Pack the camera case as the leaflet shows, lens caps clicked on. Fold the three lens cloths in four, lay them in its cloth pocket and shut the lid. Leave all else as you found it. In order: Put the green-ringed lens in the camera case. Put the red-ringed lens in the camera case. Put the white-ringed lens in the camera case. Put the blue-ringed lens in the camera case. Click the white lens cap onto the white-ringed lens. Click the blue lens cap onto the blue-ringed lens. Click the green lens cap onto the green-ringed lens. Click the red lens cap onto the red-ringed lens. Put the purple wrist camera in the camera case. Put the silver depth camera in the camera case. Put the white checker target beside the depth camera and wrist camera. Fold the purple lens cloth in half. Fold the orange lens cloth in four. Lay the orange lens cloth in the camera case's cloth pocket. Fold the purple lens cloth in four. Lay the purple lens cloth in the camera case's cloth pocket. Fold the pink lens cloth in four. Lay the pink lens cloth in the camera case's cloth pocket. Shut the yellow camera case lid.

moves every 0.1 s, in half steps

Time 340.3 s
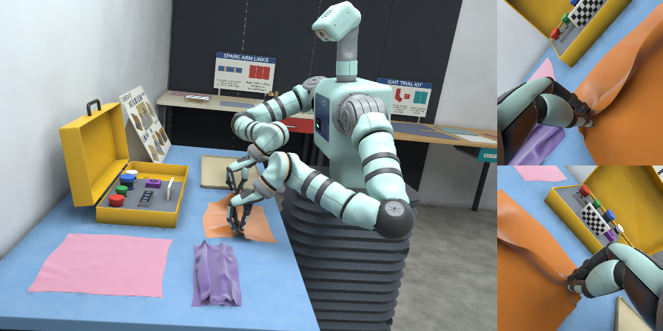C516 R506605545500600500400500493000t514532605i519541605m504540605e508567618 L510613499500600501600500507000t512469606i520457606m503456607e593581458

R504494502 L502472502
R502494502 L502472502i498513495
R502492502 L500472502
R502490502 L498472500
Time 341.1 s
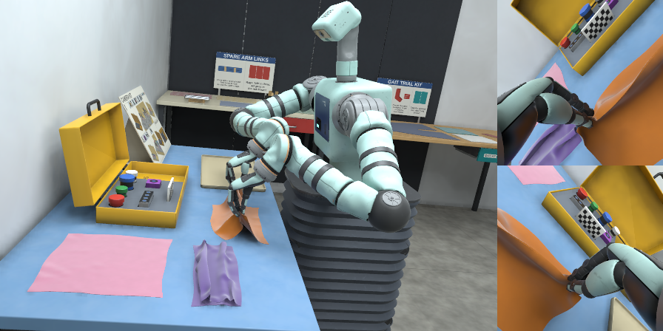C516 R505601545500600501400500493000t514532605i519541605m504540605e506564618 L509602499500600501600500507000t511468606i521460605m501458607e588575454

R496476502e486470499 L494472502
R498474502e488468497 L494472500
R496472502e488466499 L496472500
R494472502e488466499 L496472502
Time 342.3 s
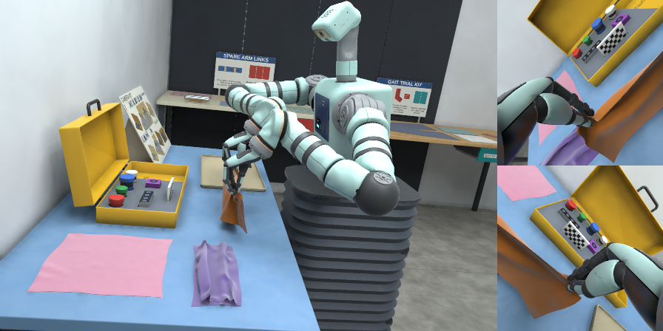C516 R501587545500600500400500493000t514532605i519541605m504540605e500542617 L505588498500600501600500507000t511468606i521460605m501458607e578564449

R500492502
L502494502
hold
hold
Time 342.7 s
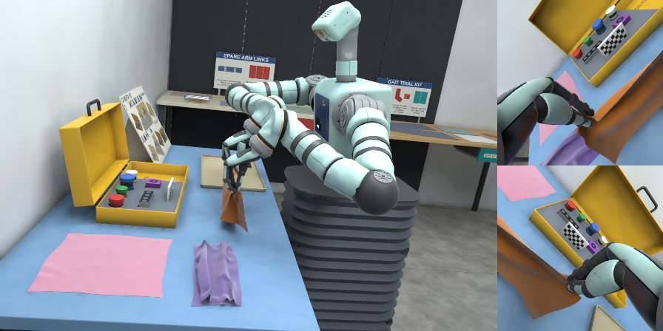C516 R501586545500600500400500493000t514532605i519541605m504540605e500542617 L505587498500600501600500507000t511468606i521460605m501458607e578564448

hold
hold
R498498504 L498496502
R494498504500500502500 L492496501
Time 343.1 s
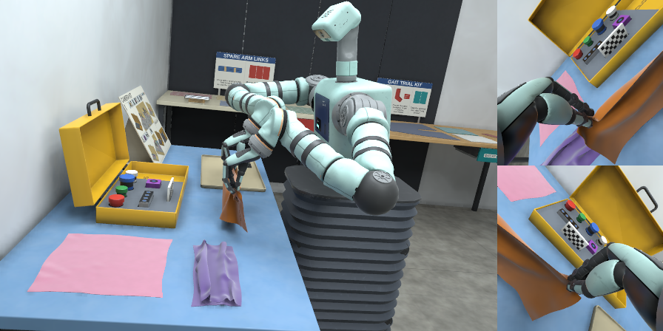C516 R500586545500600501400500493000t514532605i519541605m504540605e500542617 L504587498500600501600500507000t511468606i521460605m501458607e577564449

R488496501 L486498501500500502500
R484496501500500502500 L484498501
R478498502498500504500 L480496500500500502500e483514509
R474498502 L474496498500500504500
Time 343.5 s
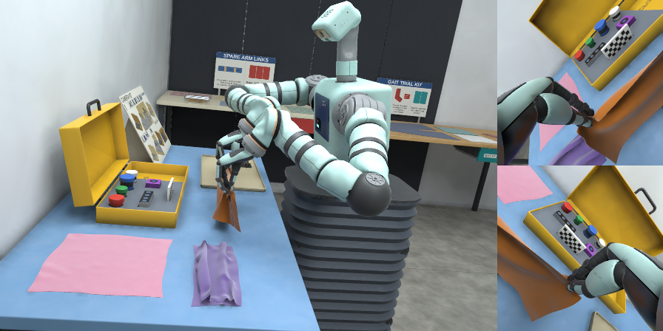C516 R496586545498600500400498493000t514532605i519541605m504540605e500543619 L499587498499600501600501507000t511468606i521460605m501458607e574565450

R474496500500500504500 L472496500498500504500
R474496500 L472496500498500504500
R474498500500500504500 L472494500500500504500
R474498502 L474494500500500504500
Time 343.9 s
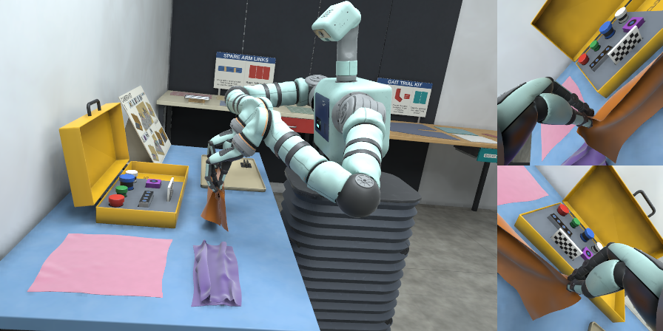C516 R490586544496600500400496493000t514532605i519541605m504540605e500545620 L493587498497600500600503507000t511468606i521460605m501458607e570567451

R472496502498500504500 L474496498500500504500
R472496500498500504500 L474496500500500504500
R474496500500500504500 L472496500500500504500
R474496502500500504500 L472496500500500504500
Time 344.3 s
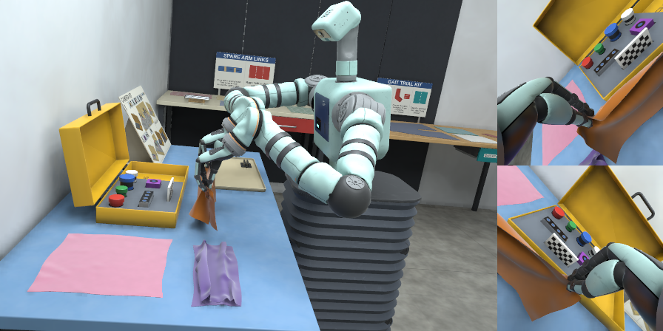C516 R482586544493600500400493493000t514532605i519541605m504540605e500546620 L486587497494600500600506507000t511468606i521460605m501458607e565569453

R472496500500500504500 L474496500500500504500
R472498500500500504500 L474494498498500504500e481516513
R476498500498500504500 L474496498498500504500e481516515
R478498502498500504500 L478498500500500504500e485510511
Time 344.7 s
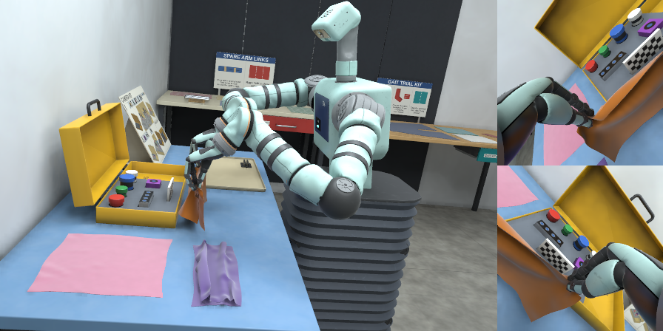C516 R477586543491600499401491493000t514532605i519541605m504540605e500547621 L480587497492600499599508507000t511468606i521460605m501458607e561571455

R488502503500500504500 L488502501500500506500
R498506504500500506500 L498506502500500506500
R510510503500500506500 L508510503500500506500
R518514503500500506500 L516514503500500506500
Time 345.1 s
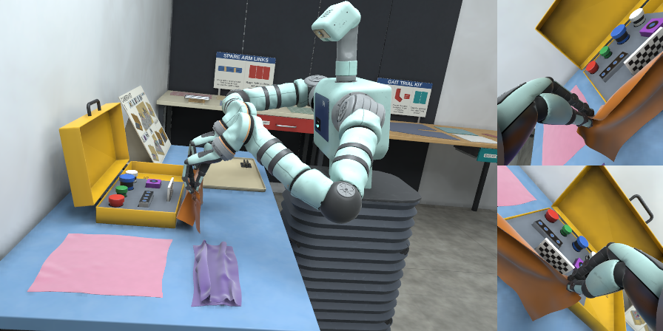C516 R476589544488599499401487493000t514532605i519541605m504540605e500548621 L479589497488599500599512507000t511468606i521460605m501458607e563574457

R522516504 L522514504
R524516504500500504500 L526514504500500504500
R526516504500500506500 L526516504500500506500
R526516504499500508500 L524516502497500508500
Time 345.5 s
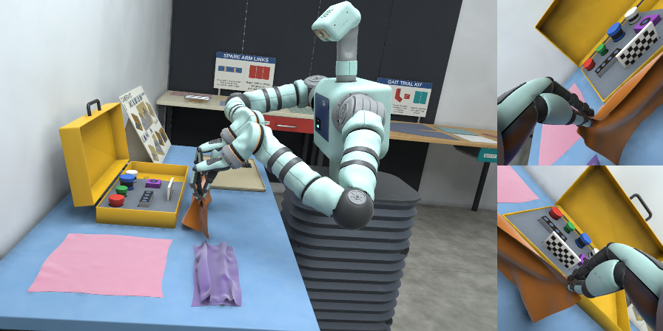C516 R480593544483599499402483493000t514532605i519541605m504540605e501551621 L484593497484599499598516507000t511468606i521460605m501458607e570577457

R526516504499500508500 L526516504497500508500
R526518504500500506500 L526518504500500506500
R526516506500500506500 L526516504500500506500
R526516504500500506500 L526516504500500506500
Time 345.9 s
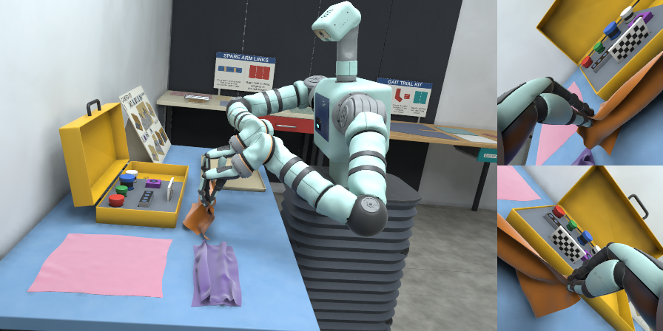C516 R485597544479598498403479493000t514532605i519541605m504540605e502555620 L488597497479598499598521507000t511468606i521460605m501458607e578580458

R526516504500500506500 L526516504500500506500
R526518504500500506500 L526516504500500506500
R526516504500500506500 L524516504499500508500
R526516504499500508500 L524516504499500508500
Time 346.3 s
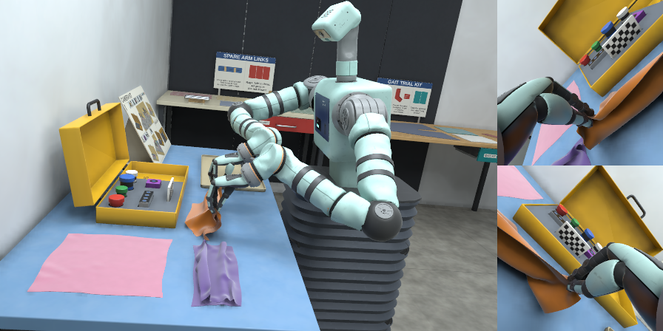C516 R490601545474597498404474493000t514532605i519541605m504540605e504559619 L493601498474597498596526507000t511468606i521460605m501458607e587583459

R526516504499500508500 L528516504500500506500
R528514504500500506500 L528514504498500506500
R528514504500500506500 L528512504497500508500
R528512504499500508500 L528512504499500508500
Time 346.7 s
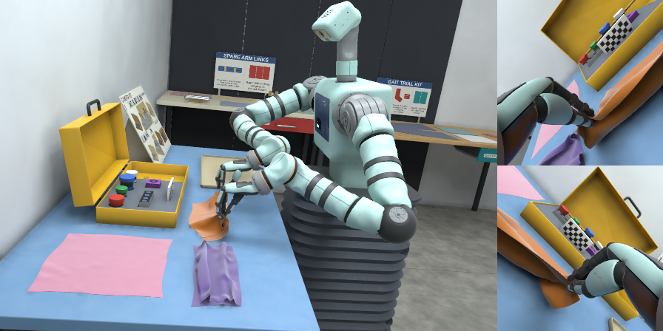C516 R496606545468595497406468493000t513532605i519541605m504540605e506564618 L500606498468595498594532507000t511468606i521460605m501458607e597585462

R530512504499500510500e518536497 L528512504499500508500
R530512504499500510500e526550502 L530512504499500508500
R530510504499500508500e532556504 L530510504499500508500
R530510504499500508500e534554505 L530510504499500508500
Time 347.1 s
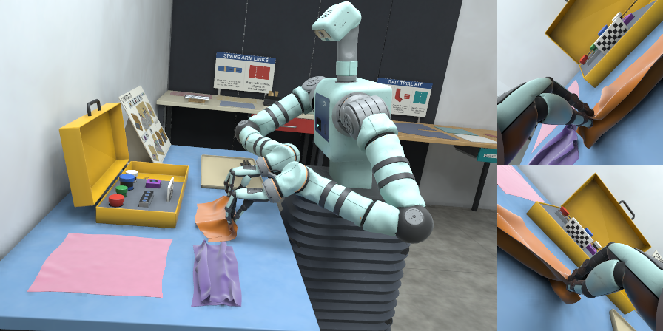C516 R503609545462592497408462493000t513532605i519540605m504540605e512574618 L506609499462593497592538507000t511468606i521460605m501458607e607585465

R528512506499500508500e536550503 L530512504499500508500
R530512504499500508500e536546503 L528512504499500508500
R530512504499500510500e538542503 L528510504499500510500
R528510504499500510500e536538503 L528510504499500510500
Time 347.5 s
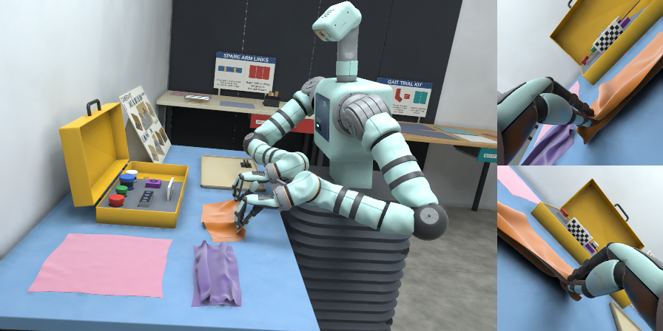C516 R509612546456590497411456493000t513532605i519540605m504540605e520585618 L512612499456590497589544507000t511468606i521460605m501458607e618585470

R526510504499500508500e528530502 L526510504498500506500
R522508504500500506500e522522502 L522508502498500504500
R516504503500500504500e518516501 L516504501500500504500
R510502503500500504500e514512501 L510502503500500504500
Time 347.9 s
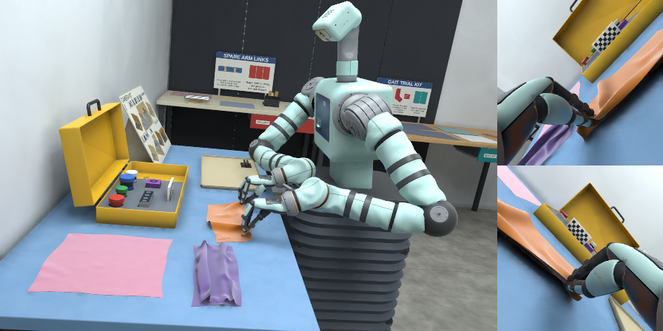C516 R512614546452588497412452494000t513532605i519540605m504540605e526590619 L516614499453588496588547506000t511468606i521460605m501458607e625584474

R506502502 L506500502
hold
hold
hold
R502496502t502521491i497488494m500496497 Lt503480493i495508496m502507496
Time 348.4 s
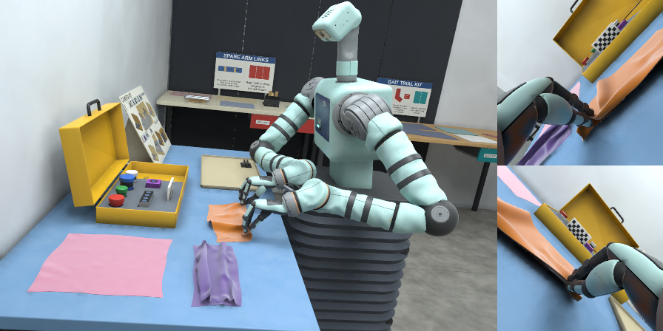C516 R513614546452587497413452493000t513532605i519540605m504540605e527591619 L516614499452588496588548506000t511468606i521460605m501458607e626584475

Rt501509496i499499498m499505499 Lt502492497i496499499m502499498
Rt500495499i500513501m499512500 Lt502506499i498488501m501489499
Rt499489499i500516501m499512500 Lt502511499i500488500m502489499
Rt500486500i499514500m500514501 Lt502513498i500486499m501487499
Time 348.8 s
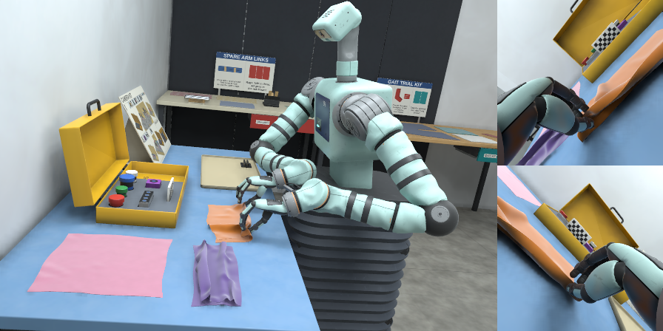C516 R513614546452587497413452493008t513530604i519551606m503550604e527591619 L516614499452588496588548506008t512471605i518450606m502450606e626584475

Rt500492500i499507499m500508501 L502498502t500508499i500493499m501493499
Ri499501500m500504501 Lt500503500i500497500m501496500
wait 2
Rm500499500
hold
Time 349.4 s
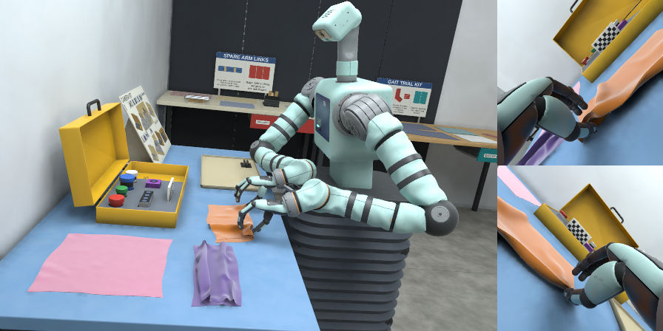C516 R513614546452587497413452493023t513521604i518556606m503557605e527591619 L516614499452588496588548506023t513478605i518443605m504443605e626584475

hold
hold
hold
R506496502498498498500 L506494500500502500500
R510492505498494498500 L508492499500506500500
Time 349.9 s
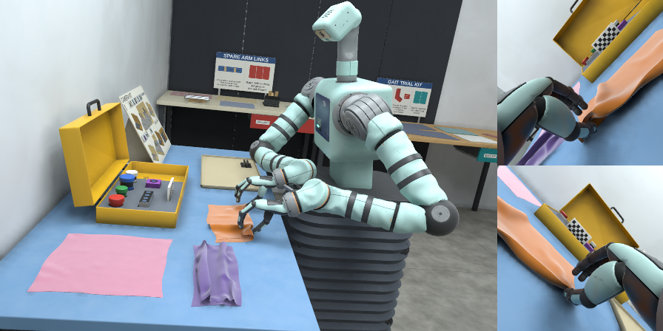C516 R513614546452588496413452493022t513521604i518556606m503556605e527591619 L516614499452588496588548506023t513478605i518443605m504443605e626583475

R512490507500490498500e495498516 L512490497500512498500
R511488509500486496500e490496519 L514488497500516496500
R507486509502478494500e474486524 L510486497500520494500
R501486508505472492500e462474527 L504484494497526492500
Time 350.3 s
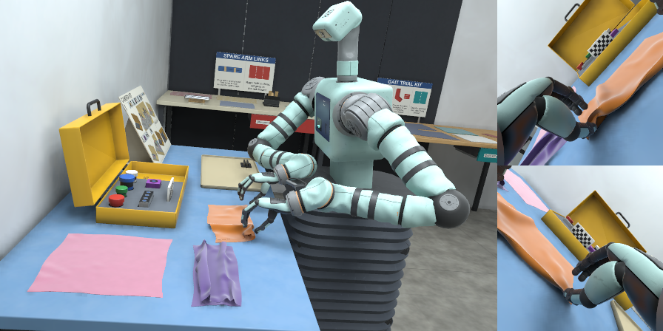C516 R515612547456589491413455482022t513521604i518556606m503556605e524590623 L519612498455589502589545495023t513478605i518443605m504443605e625573465

R497484508505472490500e454460527 L498482496497530492500
R495484508505472490500e446444524 L496482496497530492500
R495484508507470490500e444436522 L496484494495530490500
R495482508507470490500e448432522 L496484494495530490500
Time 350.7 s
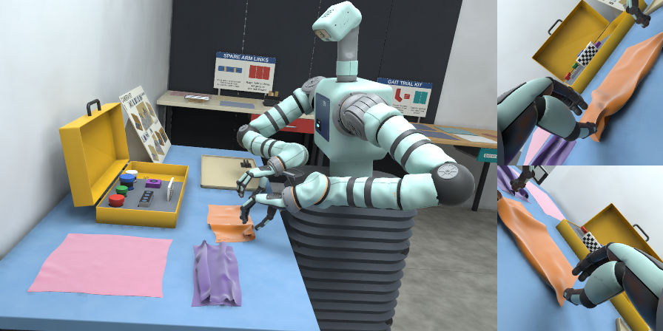C516 R514609549465593486416462461022t513521604i518556606m503556605e512578629 L518609497463592509588538473023t513478605i518443605m504443605e615554451

R495484510505470490500e452428524 L496484494495528492500
R495484510505470490500e458428525 L498482496497528492500
R495482508507472492500e464430523 L496482496497530490500
R495482508507472490500e472430526 L496484496495530490500
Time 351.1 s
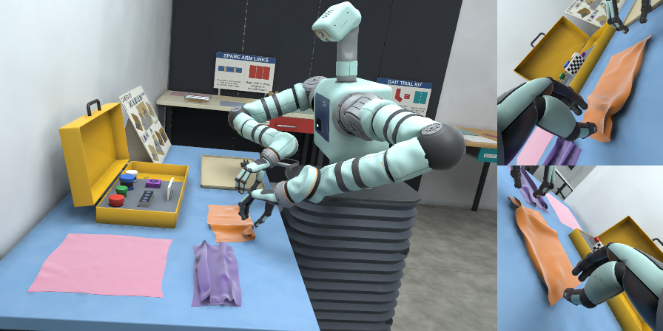C516 R514606550473595483424469443022t513521604i518556606m503556605e503563635 L518606496471595513583532455023t513478605i518443605m504443605e601533444

R495484508505470490500e476434530 L496484494495530492500
R495484508505470490500e480438529 L496482494495528492500
R496486506505474492500e486448525 L496484498497524492500
R498486506502478494500 L498486500498522494500
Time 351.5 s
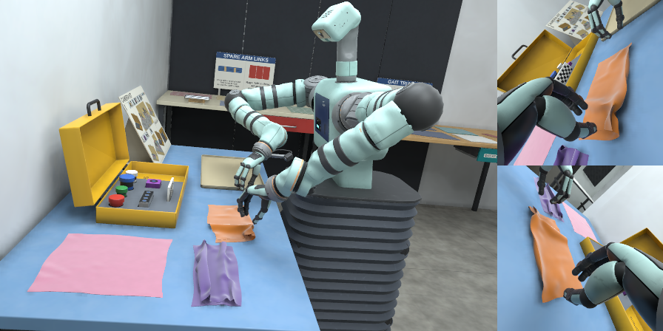C516 R513604551483597483437476426022t513521604i518556606m503556605e499550641 L517603494481597515573524436023t513478605i518443605m504443605e587516446

R500488504502484494500 L502490500498516496500
R500492502502490496500 L502492500496510496500
R500494502
R502496502500498498500
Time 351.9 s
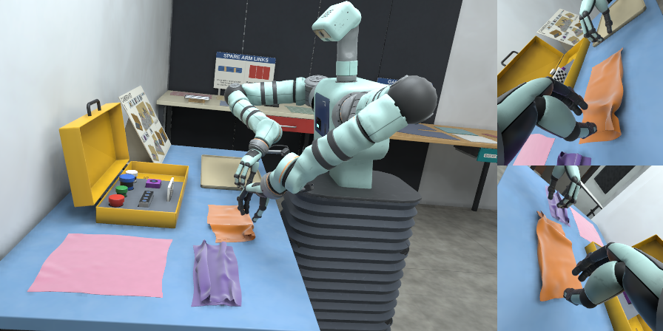C516 R512602551488598483444480419022t513521604i518556606m503556605e498545643 L516602494486598515566520428023t513478605i518443605m504443605e585515446

L502496500500500500500
hold
R502498502
hold
hold
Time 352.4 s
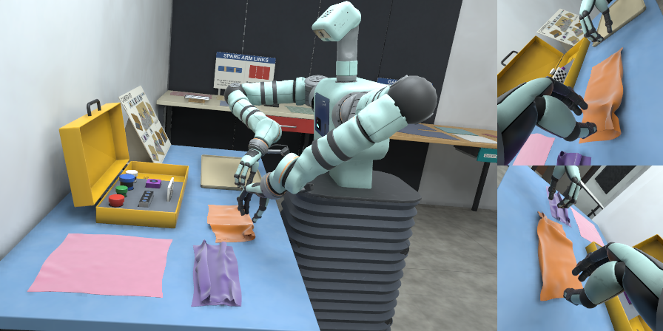C516 R512602551489598483445480419022t513521604i518556606m503556605e498545643 L516602494486598515567520428023t513478605i518443605m504443605e585515446

Le504508496
hold
Le506512496
Le510516495
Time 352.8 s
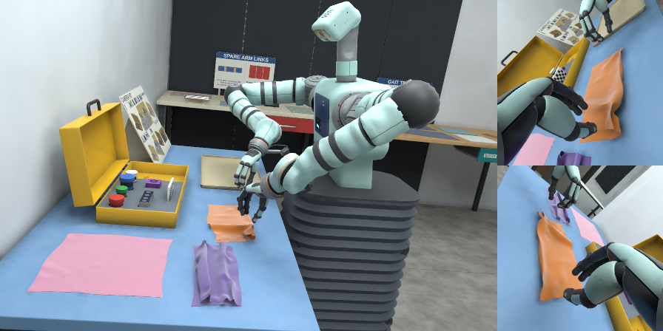C516 R512602551489598483445480419022t513521604i518556606m503556605e498545643 L516602494486598515567520428023t513478605i518443605m504443605e586517446

Le512516495
Rt500499501i500502500m500502500 Le510516497
R498498498500498500500t500493501i500507500m500507500 L504496506500504500500t500506500i500494500m499494500
R493498491502492500500t500494500m500507500 L501496512498508500500t500507500
